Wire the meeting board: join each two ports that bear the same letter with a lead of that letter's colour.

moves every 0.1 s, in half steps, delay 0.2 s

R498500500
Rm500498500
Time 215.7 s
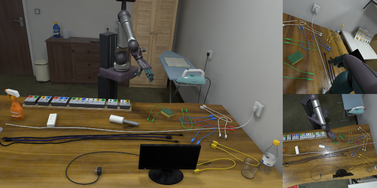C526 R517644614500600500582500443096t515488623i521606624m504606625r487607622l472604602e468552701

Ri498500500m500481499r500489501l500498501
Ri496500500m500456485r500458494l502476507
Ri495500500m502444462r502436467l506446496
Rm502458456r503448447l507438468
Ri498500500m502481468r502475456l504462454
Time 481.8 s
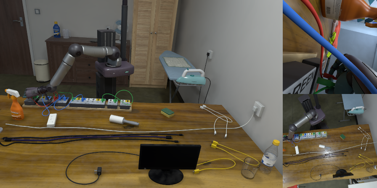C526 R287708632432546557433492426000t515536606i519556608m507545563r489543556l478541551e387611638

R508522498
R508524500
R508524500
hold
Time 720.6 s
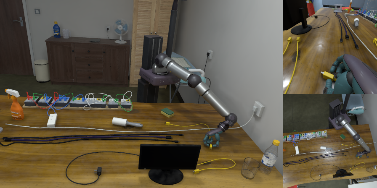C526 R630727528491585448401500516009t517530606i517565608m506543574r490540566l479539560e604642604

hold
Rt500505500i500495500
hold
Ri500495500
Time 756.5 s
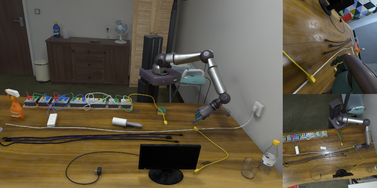C526 R617702575473589537418499443049t516502624i515588622m506543574r490540566l479539559e628601643

R500350504476450493500t500510485i501490491
R500358506474442493500t501511489i501491498
R500372506474436493500t501511495i501489500
R500398504474434493500t501510498i501495500
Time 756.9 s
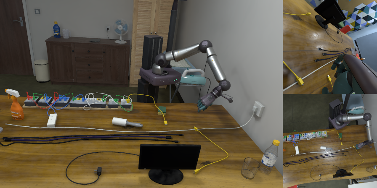C526 R617678574470593519434494425029t516515610i516574608m506543574r490540566l479539559e623581661

R500420502477430491500t500509499i500498500
R500442502481430491500t500499499i501498499r500500499
R498454500484430493500t500498500i500498500r499500500
R498464500486428493500t501500500r499500500
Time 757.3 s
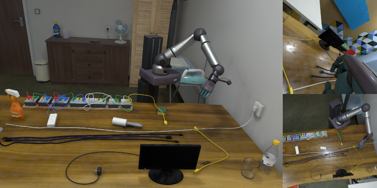C526 R618659574473596490473483405013t517527606i517566608m506543574r490540566l479539559e613566677

R500470500490428493500r500500501
R500476500494428492500t500505500
R500482498496428492500t500502499i501497499r500500499
R498486496498426494500t500505498i501494498m500500497r500500497l500501498
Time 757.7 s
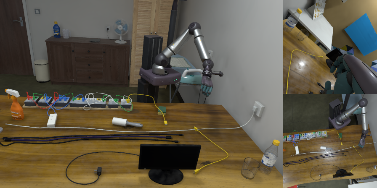C526 R619654573483595475510477403013t518526607i517565608m506543574r490540566l479539559e603559682

R498490494502426496500t500501499i500498499m499500500r500500499l500501500
R500492492504428496500t500500501i499502501m500500501r500500501l500500501e415446408
R500492492506430496500t500499501e419456406
R502494492508436498500e440474419
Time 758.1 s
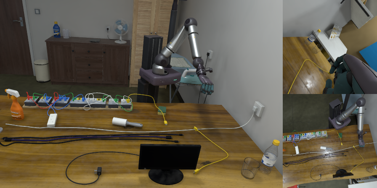C526 R619652572500596471555476420008t517530606i518562607m506543573r490540565l478539559e592550672

R502496494510440499500i500501500e468492430
R502500492514440501500
R502504492516436503500
R499510490520432505500
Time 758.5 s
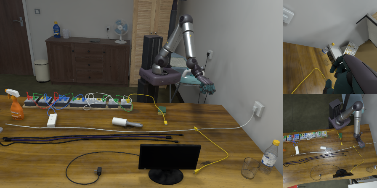C526 R620652571509597476578478442010t517529606i518564608m507543574r490540566l478539560e584548659

R501516490524432507500
R501522490526432507500
R503528490528432508500
R501538490531434510500
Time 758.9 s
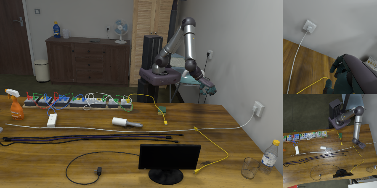C526 R621654569512599493596487476010t517529606i518565608m507543574r490540566l478539560e591554644

R503548490533436514500
R505568490535438516500
R508590492535440518500
R508618492535448518500
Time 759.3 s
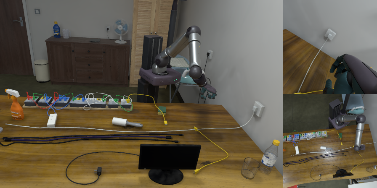C526 R622661568503599515599495514010t517529606i518565608m507543574r490540566l478539560e597569626

R506638494531456516500
R506650494529466514500
R504654496525472515500
R504650498521476513500
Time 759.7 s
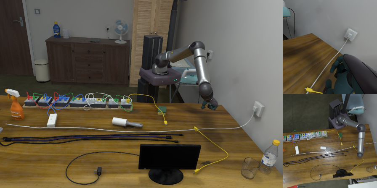C526 R623682567484593533590500544010t517529606i518565608m507543574r490540566l478539560e603595609

R502640500517480511500
R502610500510486507500
R500574500
R500536500
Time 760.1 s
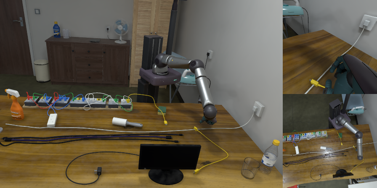C526 R623710567470586542582500557010t517529606i518565608m507543574r490540566l478539560e601622600

R498512500500500500500
R498502500
hold
hold
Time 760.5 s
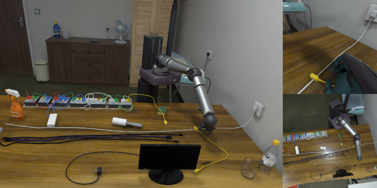C526 R623715567469585543582500558010t517529606i518565608m507543574r490540566l478539560e600628599

R478508531
R459518558
R457538564500502498500
R468552546
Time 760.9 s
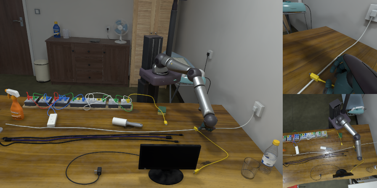C526 R620716571470585543582500558010t517529606i518565608m507543574r490540566l478539560e603624601

R483556523
R492546508
R498526502
hold
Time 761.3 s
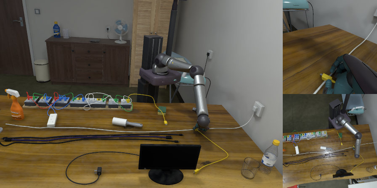C526 R617724577471585543582499557010t517529606i518565608m507543574r490540566l478539560e604626602

hold
hold
Rt500505500i500495500
hold
Ri501495500
